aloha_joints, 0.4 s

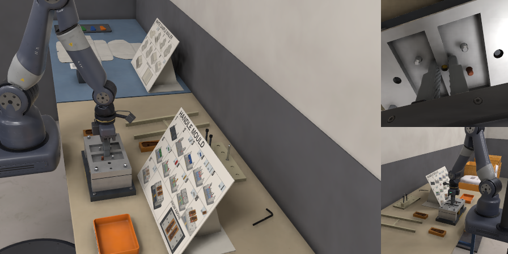R joints 18 29 124 0 28 -18, 326 -84 98, 0 0 -100, 0 -100 0, 15. Torso joints 595. Base. Camera 159 -1294 899, 32 81 -49, 94 -32 7
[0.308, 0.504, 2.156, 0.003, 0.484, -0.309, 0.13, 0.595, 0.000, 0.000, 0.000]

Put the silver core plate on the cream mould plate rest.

[0.309, 0.465, 2.153, 0.002, 0.522, -0.310, 0.00, 0.595, 0.000, 0.000, 0.000]
